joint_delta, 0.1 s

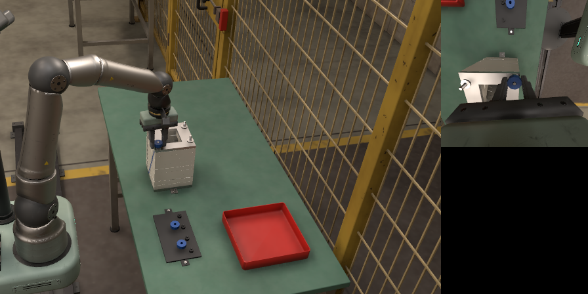R joints -52 9 -28 109 5 63 -74, 424 198 201, 0 0 -100, -99 -11 0, 29. Torso joints 485. Base. Camera 103 -1162 1281, 29 74 -61, 95 -30 10

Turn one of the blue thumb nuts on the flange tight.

R485499483502501499728471 B500500500
